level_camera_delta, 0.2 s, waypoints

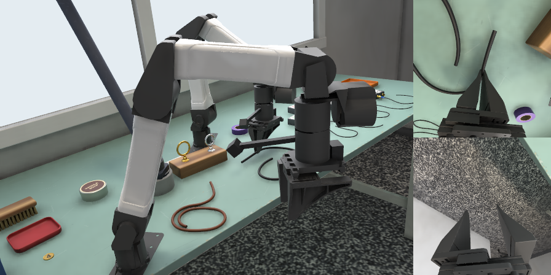R 103 378 570, -2 100 -3, -2 3 100, 59. L 102 482 1049, -4 100 -2, -75 -1 66, 5. Camera 504, -4 37 93, 99 12 0

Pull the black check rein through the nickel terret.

R468491590501451491487 L496479485487537509495
